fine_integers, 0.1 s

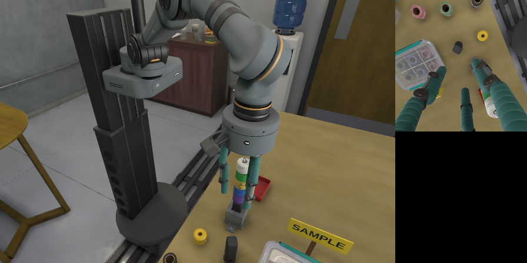R 594 -323 251, 2 -1 -100, -97 -23 -1, 54. Camera 675 -680 654, -39 73 -57, 88 47 0
59379,-32269,25128,-24610,19524,-326,5393

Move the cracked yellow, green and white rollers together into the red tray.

58578,-28928,28920,-24651,19518,-178,5393
